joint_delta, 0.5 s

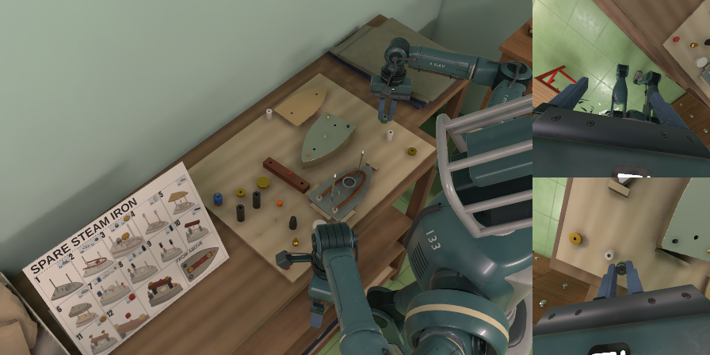R joints 110 106 -111 104 -84 92 -101, 280 -517 86, -4 20 -98, 98 18 0, 17. L joints -26 132 53 130 -50 80 -115, 299 186 266, 0 0 -100, 0 -100 0, 110. Torso joints 349. Base. Camera 245 739 1361, 18 -58 -79, -95 -31 0

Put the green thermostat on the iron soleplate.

R510368493564529415926497 L500500500501499499500500 B500500500
